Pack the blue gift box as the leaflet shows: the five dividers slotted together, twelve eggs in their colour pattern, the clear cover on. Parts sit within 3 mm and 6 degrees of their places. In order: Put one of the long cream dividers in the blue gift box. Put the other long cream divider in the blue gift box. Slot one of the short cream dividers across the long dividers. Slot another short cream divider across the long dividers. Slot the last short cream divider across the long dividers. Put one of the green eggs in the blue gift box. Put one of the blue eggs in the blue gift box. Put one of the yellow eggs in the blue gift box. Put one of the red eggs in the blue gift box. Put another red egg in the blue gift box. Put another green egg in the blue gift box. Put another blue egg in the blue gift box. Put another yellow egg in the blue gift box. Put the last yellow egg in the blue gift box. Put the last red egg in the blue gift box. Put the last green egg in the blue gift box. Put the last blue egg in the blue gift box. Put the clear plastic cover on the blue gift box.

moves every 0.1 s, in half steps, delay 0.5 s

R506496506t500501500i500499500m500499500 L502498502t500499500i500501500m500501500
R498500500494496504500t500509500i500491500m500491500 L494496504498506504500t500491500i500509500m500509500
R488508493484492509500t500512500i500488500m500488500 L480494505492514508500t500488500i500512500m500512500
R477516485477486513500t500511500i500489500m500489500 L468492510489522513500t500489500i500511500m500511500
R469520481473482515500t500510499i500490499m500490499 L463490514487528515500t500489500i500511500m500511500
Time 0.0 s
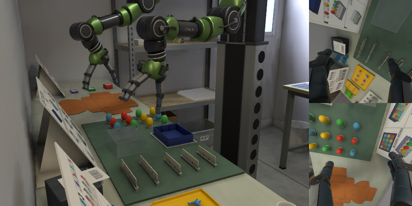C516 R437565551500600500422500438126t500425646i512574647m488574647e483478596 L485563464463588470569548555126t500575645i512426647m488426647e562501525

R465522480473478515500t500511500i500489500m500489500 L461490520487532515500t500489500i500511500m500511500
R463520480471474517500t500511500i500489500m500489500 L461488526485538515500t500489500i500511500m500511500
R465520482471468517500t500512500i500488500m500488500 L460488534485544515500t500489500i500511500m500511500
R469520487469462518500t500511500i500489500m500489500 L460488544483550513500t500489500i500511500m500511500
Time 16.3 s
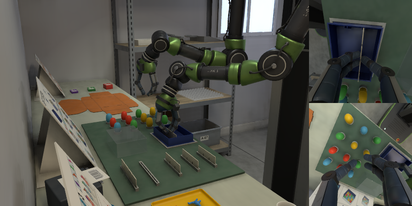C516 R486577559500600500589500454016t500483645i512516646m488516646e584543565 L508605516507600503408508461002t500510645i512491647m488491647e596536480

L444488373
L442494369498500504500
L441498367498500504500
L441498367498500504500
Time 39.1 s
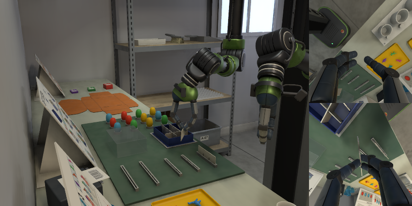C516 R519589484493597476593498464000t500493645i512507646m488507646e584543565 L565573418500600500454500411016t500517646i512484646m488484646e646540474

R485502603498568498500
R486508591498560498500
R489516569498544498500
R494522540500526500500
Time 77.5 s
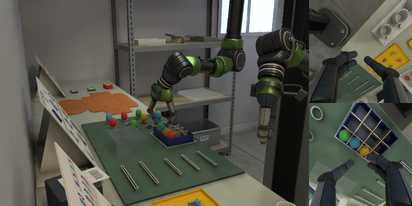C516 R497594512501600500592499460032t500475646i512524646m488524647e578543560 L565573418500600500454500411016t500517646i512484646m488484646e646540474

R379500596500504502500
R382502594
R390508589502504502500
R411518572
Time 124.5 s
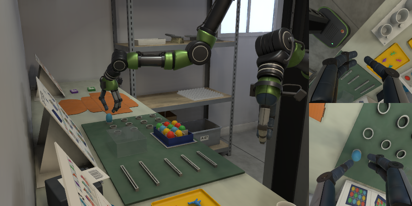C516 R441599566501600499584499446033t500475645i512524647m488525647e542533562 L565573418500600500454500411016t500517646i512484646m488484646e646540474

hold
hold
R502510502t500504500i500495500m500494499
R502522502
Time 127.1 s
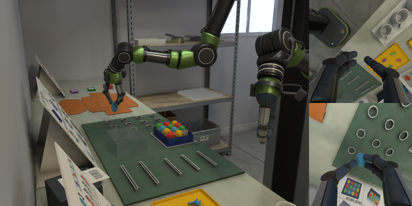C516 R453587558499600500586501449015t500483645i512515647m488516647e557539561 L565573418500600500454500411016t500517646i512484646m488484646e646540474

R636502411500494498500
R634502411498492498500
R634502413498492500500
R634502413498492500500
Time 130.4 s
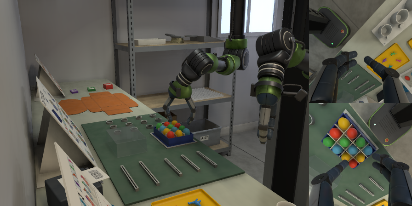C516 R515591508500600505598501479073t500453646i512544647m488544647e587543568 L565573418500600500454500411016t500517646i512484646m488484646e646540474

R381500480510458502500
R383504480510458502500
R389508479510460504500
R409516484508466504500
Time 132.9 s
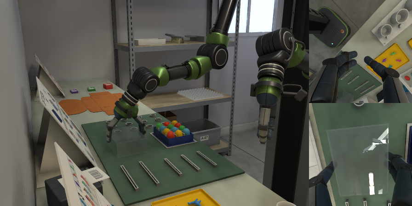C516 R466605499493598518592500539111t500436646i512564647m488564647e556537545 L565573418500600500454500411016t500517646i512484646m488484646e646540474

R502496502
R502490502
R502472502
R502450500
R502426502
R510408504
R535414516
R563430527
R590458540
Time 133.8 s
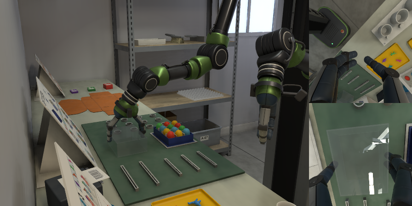C516 R467602499493598518592500539110t500436645i512564647m488564647e557537546 L565573418500600500454500411016t500517646i512484646m488484646e646540474

R604478545
R612494549
R614500549
R617502550
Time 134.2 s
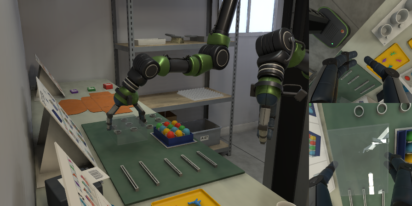C516 R469590500493598517592500539110t500436645i512564647m488564647e561539548 L565573418500600500454500411016t500517646i512484646m488484646e646540474

R615504551
R610504549
R602506545
R584512536
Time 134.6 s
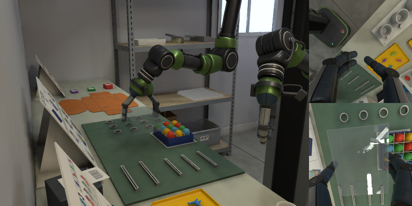C516 R485586507492598517592500539110t500436645i512564647m488564647e575542558 L565573418500600500454500411016t500517646i512484646m488484646e646540474

R561520527
R535526514
R518528507
R506524502
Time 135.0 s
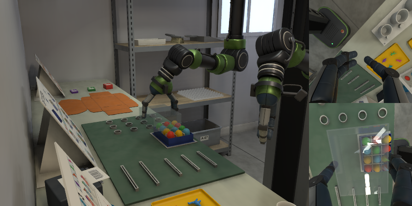C516 R503587514492598517592500539110t500436645i512564647m488564647e590543570 L565573418500600500454500411016t500517646i512484646m488484646e646540474

R502518502
hold
hold
hold
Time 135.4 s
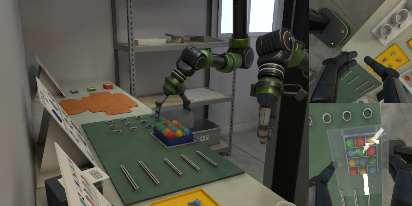C516 R513590519493598518592500539110t500436645i512564647m488564647e595542576 L565573418500600500454500411016t500517646i512484646m488484646e646540474

hold
R500504498
R498510498
R498516498
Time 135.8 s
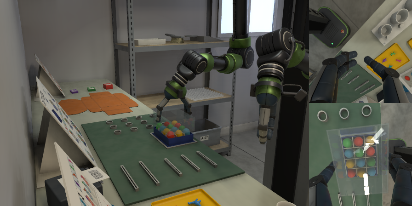C516 R513593519493598518592500539110t500436645i512564647m488564647e595542576 L565573418500600500454500411016t500517646i512484646m488484646e646540474

R498518500
R500522500
R500524500
R502528500
R502530500
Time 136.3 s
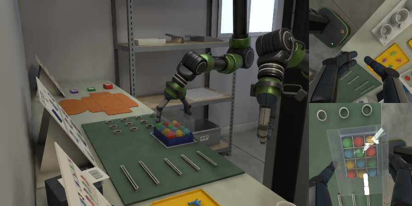C516 R513595518493598518592500539110t500436645i512564647m488564647e595542575 L565573418500600500454500411016t500517646i512484646m488484646e646540474

R502530500
R502526502
R502522502
R502516502
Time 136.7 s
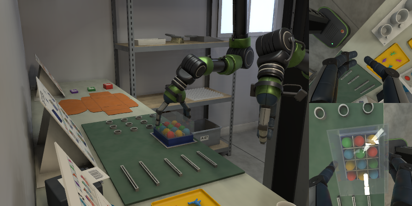C516 R512598518493598518592500539110t500437645i512564647m488564647e595542575 L565573418500600500454500411016t500517646i512484646m488484646e646540474

hold
R502504500
hold
hold
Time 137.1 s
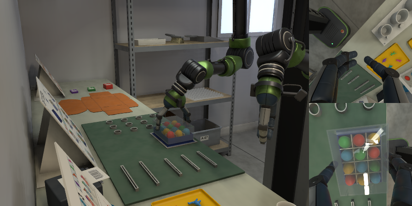C516 R512603518493598518592500539110t500437645i512564647m488564647e594542575 L565573418500600500454500411016t500517646i512484646m488484646e646540474

R502502502t500510502i500490502m500491502
Rt500503501i500497501m500497501
R502500502t500499500i500501500m500501500
R502498502t500498500i500502500m500502500
R502482502t500497500i500503500m500503500
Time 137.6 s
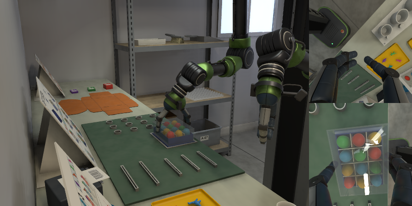C516 R512604518493598518592500539113t500435645i512565647m488565647e594542575 L565573418500600500454500411016t500517646i512484646m488484646e646540474

R502460502498502500500t500496500i500504500m500504500
R498426508496506500500t500490500i500507500m500507500
R497402520494514498500t500492500
R490400549492526498500
R482412579488536499500
R475434603486542499500
R472452620484546499500
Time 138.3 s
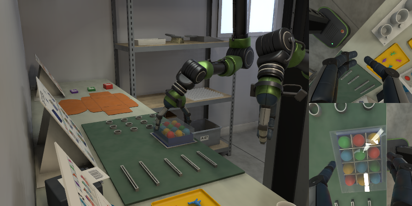C516 R512599519493598517593500538124t500430645i512570646m488571647e595542575 L565573418500600500454500411016t500517646i512484646m488484646e646540474

R472464626484546499500
R472470626484546499500
R475476613488540499500
R480480593490532498500
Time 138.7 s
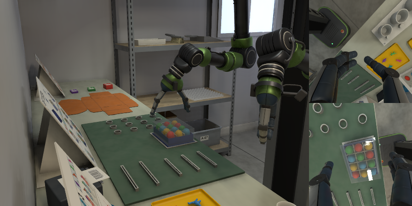C516 R510585528496599512598501522126t500424645i512574646m488574647e599541575 L565573418500600500454500411016t500517646i512484646m488484646e646540474

R487486561494522500500
R494492532498512500500
hold
hold
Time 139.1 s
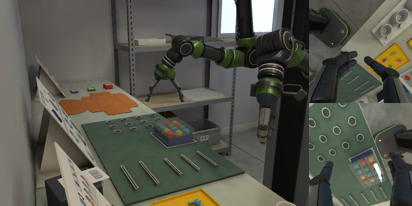C516 R505580548499600502600501497126t500424645i512574646m488574647e604541571 L565573418500600500454500411016t500517646i512484646m488484646e646540474

hold
hold
hold
hold
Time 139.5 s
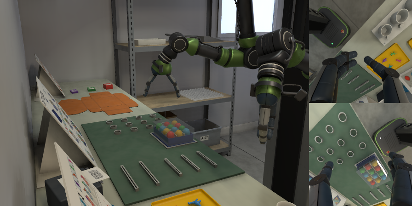C516 R503578555500600500599500487126t500424645i512574646m488574647e604541569 L565573418500600500454500411016t500517646i512484646m488484646e646540474

hold
hold
hold
hold
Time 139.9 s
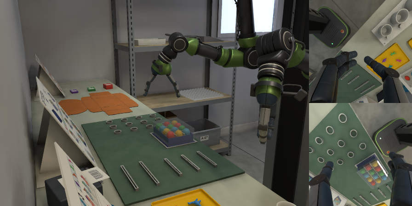C516 R503578555500600500599500487126t500424645i512574646m488574647e603541569 L565573418500600500454500411016t500517646i512484646m488484646e646540474

hold
hold
hold
hold
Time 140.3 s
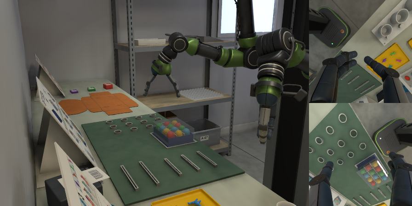C516 R503578555500600500599500487126t500424645i512574646m488574647e603541569 L565573418500600500454500411016t500517646i512484646m488484646e646540474

done
